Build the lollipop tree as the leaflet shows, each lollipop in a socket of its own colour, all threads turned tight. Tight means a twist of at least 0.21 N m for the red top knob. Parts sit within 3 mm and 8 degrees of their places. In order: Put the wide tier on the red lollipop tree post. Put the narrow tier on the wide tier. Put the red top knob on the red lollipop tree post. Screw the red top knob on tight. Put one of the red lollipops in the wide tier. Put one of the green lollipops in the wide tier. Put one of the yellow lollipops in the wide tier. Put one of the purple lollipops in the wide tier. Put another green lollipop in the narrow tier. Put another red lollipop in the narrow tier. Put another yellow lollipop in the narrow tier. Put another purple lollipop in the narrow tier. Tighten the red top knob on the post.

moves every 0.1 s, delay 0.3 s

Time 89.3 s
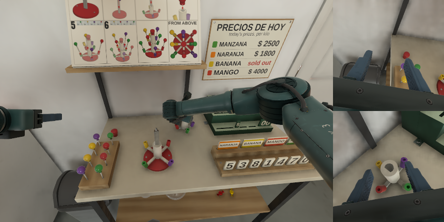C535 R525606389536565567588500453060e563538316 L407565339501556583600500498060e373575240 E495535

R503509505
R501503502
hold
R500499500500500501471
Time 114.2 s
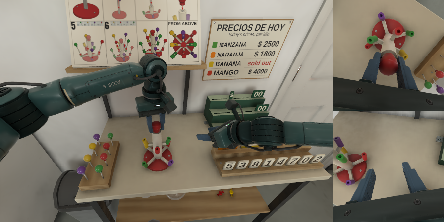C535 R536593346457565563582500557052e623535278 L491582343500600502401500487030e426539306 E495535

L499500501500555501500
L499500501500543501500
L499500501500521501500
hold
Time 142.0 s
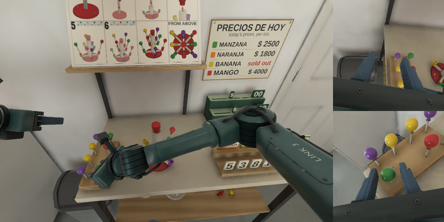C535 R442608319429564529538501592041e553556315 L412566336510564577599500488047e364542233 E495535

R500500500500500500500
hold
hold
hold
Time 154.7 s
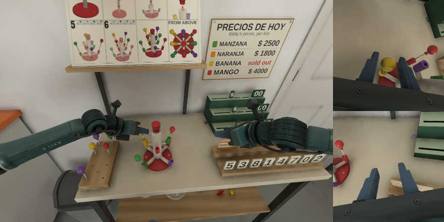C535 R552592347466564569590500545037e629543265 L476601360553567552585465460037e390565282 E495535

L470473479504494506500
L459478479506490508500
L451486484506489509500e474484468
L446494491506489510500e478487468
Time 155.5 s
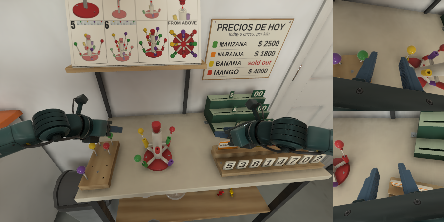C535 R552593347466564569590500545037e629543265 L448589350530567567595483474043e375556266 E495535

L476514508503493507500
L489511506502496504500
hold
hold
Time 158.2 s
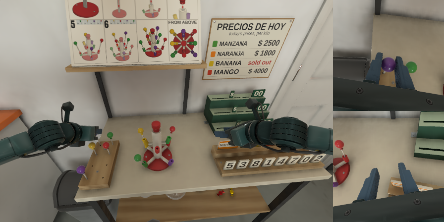C535 R552592347466564569590500545037e630543265 L430593356507564576599502489024e373555262 E495535

L547479482500511505500
L549482481501511504500
L550484482501510504500e520495531
L550486482501510504500
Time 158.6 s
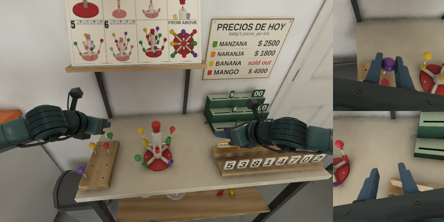C535 R552592347466564569590500545037e629543265 L445581350513565575597507477024e375553268 E495535

L551489482501511504500
L552493483501511504500
L552496483502510504500
L553500483502510504500e541497531
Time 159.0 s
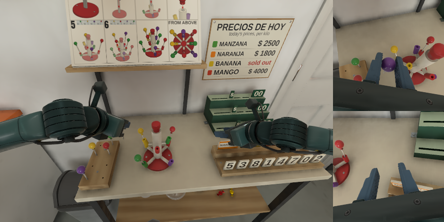C535 R552592347466564569590500545037e629543265 L467574342521565573591514462024e384552281 E495535

L553506484502511504500e541498527
L550514486502511503500e539504521
L546523488502511503500
L536532493502511503500
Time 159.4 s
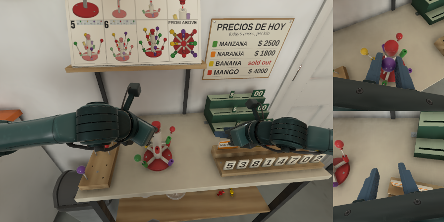C535 R552592347466564569590500545037e629543265 L489572334528565571583521449024e400551295 E495535

L524538497503511503500
L511535500502509503500
L502525502501506502500
L499513502
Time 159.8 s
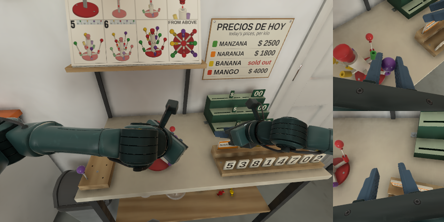C535 R552592347466564569590500545037e629543265 L509581329535564568573527437024e415555302 E495535

hold
hold
hold
hold
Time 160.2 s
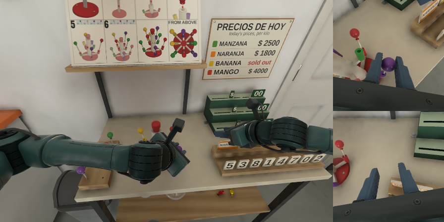C535 R552592347466564569590500545037e629543265 L512593330540564566566530431024e415561300 E495535

L499500500501500500500
L499502500502500501500
L500505501502500502500
L500506501
L499506501501500501500
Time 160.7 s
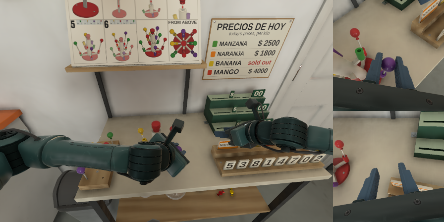C535 R552592347466564569590500545037e629543265 L511593330539563567565532431024e415561300 E495535

L499505501
L499506501501500501500
L499506500
L499505500
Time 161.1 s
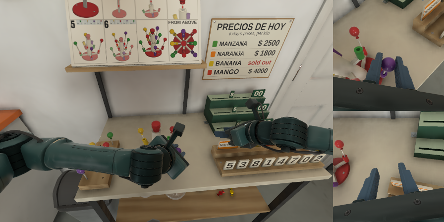C535 R552592347466564569590500545037e629543265 L511595330538563568565534432024e415562300 E495535

L499505501501500501500e499499500
L499506501e499499500
L499505501501500501500
L499506501501500501500
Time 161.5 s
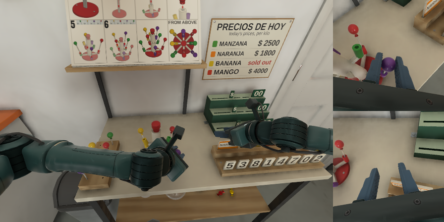C535 R552592347466564569590500545037e629543265 L511598331538563568565535432024e415563300 E495535

L499506501
L499505501501500501500
hold
hold
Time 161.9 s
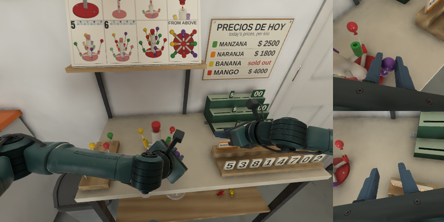C535 R552593347466564569590500545037e629543265 L510601331537562569564537433024e415564299 E495535

L500500500500500500500
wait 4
L500500500500500500513
hold
hold
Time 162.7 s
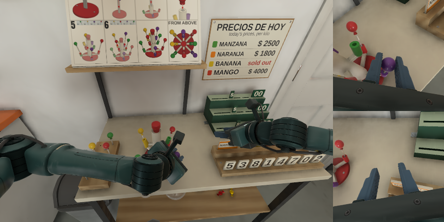C535 R552593347466564569590500545037e629543265 L510601331537562570564538433024e415564299 E495535

hold
L497496497499498500500
L493488491498495498500
L484479487497491497507
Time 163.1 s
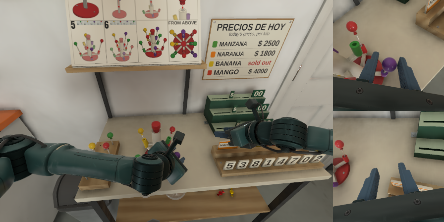C535 R552593347466564569590500545037e629543265 L510601331537562570564538433037e415564299 E495535

L472473486496487495500
L462473492496485495500
L455477502497485495500
L453483512497485494500e464488483
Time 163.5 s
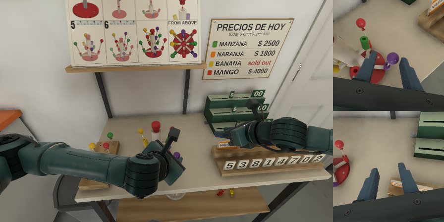C535 R552593347466564569590500545037e629543265 L505595327532563571571533438044e414563299 E495535

L452487519497486494500
L453491523497486494500
L454494525498486494500
L454498526499487494500
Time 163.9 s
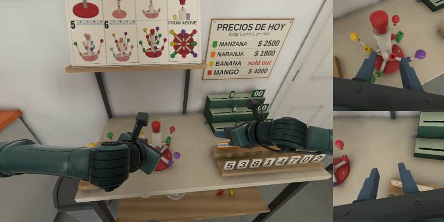C535 R552593347466564569589500545037e629543265 L486585329522564574586523454044e402560294 E495535

L454501526499487494500
L454505525499487494500
L455508525499486494500e482498478
L457513523500486494500e486499481
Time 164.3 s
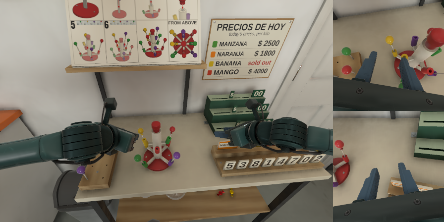C535 R552593347466564569589500545037e629543265 L464583341512565575596513474044e385557280 E495535

L462519521500487494500
L471522517500489495500
L483520512500493497500
L493515507500496499500
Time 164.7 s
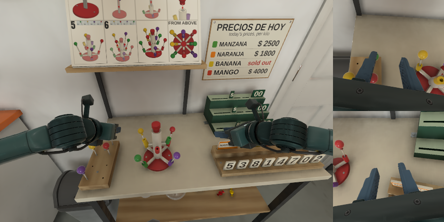C535 R552593347466564569590500545037e629543265 L445589351503565576600503494044e378557272 E495535

hold
hold
hold
hold
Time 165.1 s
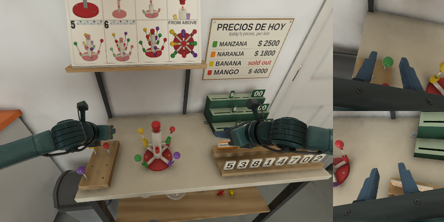C535 R552592347466564569590500545037e629543265 L440595355499565576600500501044e379560271 E495535

L502511505500500500497
L503521510501500500500
L502523511
L501518508
L501510504
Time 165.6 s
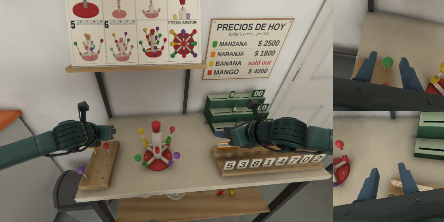C535 R552592347466564569590500545037e629543265 L441597356499565576600500501043e379561271 E495535

L500504501
hold
L499500500500500499479
hold
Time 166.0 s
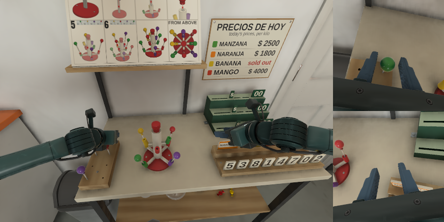C535 R552592347466564569590500545037e629543265 L442605359499564577600500501041e381565273 E495535

hold
hold
hold
hold
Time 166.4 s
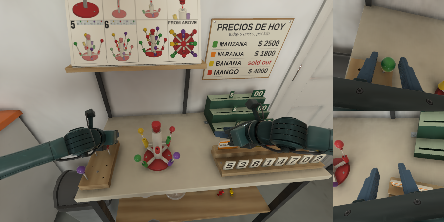C535 R552592347466564569590500545037e629543265 L441605359500564577600500501041e381565272 E495535

hold
hold
hold
hold
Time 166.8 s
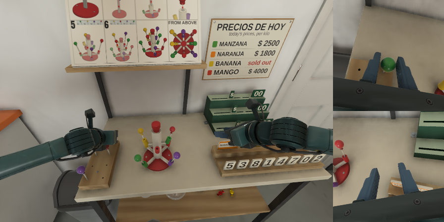C535 R552592347466564569590500545037e629543265 L441605359500564577600500501026e381565272 E495535

L500498500
L500488500
L502476501
L509467503e504486512
L519463504500500501500e510485520
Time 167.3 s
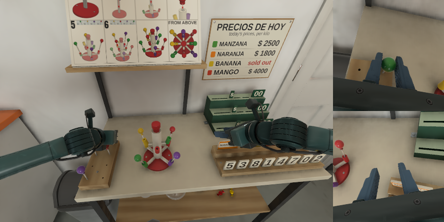C535 R552592347466564569590500545037e629543265 L441603359500564577600499501024e381564272 E495535

L530464506500500502500
L539469506499501503500
L544473504499502505500
L546476501499502506500
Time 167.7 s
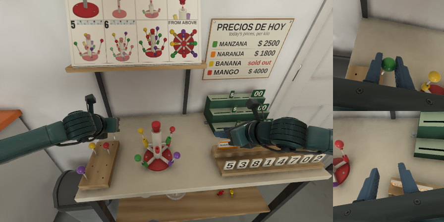C535 R552592347466564569590500545037e629543265 L447589360499564577600500501024e383560277 E495535

L547480498499502507500
L548483496499503507500
L548486493499503507500e542485525
L548488489499503507500e545483522
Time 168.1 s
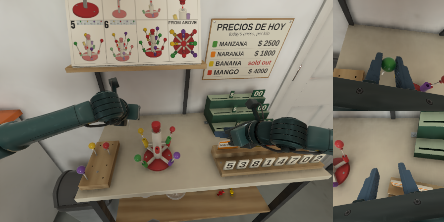C535 R552592347466564569590500545037e629543265 L466578361496565576600508498024e397556291 E495535

L549492485499503507500e546474519
L548496483499503506500e545468515
L545501481499502506500e544469510
L540505480499502506500e541476506
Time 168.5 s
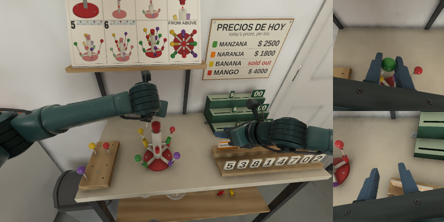C535 R552593347466564569590500545037e629543265 L490572357492566575598520493024e421547305 E495535

L529508483500502505500e532488503
L518509488500502504500e521494501
L507506494e510495500
L502502498e503499500
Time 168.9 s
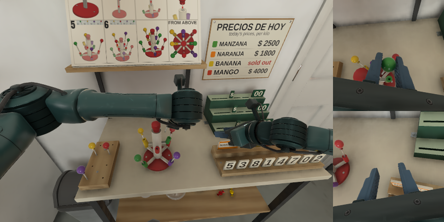C535 R552592347466564569590500545037e629543265 L506573349488565575596528491024e435538307 E495535

hold
hold
hold
L500502501
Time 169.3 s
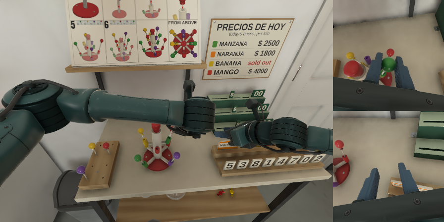C535 R552593347466564569590500545037e629543265 L509575347488565575595530490024e440536308 E495535

L500504502501500499500
L500505502502501499500
L500505501501501499500
L499505500
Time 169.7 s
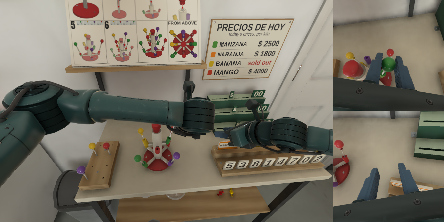C535 R552593347466564569590500545037e629543265 L509576347488565575595530490024e440536308 E495535

L498506500
L498506500
L499506500500500501500
L499505500
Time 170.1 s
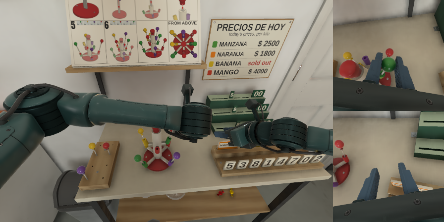C535 R552593347466564569590500545037e629543265 L508579348489564576595529489024e439538308 E495535

L499505500500500501500
L498506500500500501500
L499506500500500502500
L499506500
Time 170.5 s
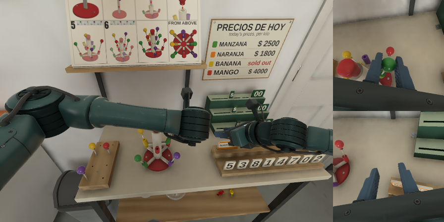C535 R552593347466564569590500545037e629543265 L508581348489564576595530489024e439539308 E495535

L499505500500500501500
L499504500500500501500
hold
hold
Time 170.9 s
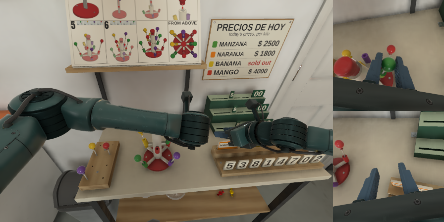C535 R552593347466564569590500545037e629543265 L507583348487564576594532489024e440540308 E495535

L499501500500500500513
hold
L500501500
hold
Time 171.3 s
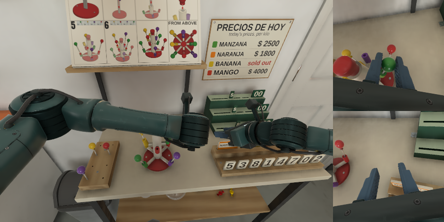C535 R552593347466564569590500545037e629543265 L507584348487563576594532489028e440540308 E495535

hold
hold
L500495495
L501487487e501489500
R493499499500500500506e498502504 L496480478500499500500e501473498
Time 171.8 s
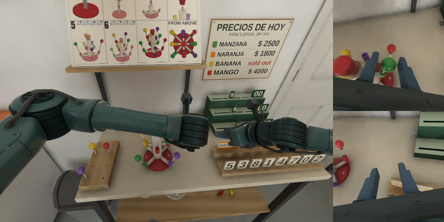C535 R552593347466564569590500545037e629543265 L507584348487563576594532489037e440541308 E495535

R481497496e495503514 L488478468500497499500e495461496
R467496491500498500500 L475480466500495497500e486456492
R456494486500494500500 L462483471500493496500e478452487
R450497481500492500500 L453490478500491496500e468463486
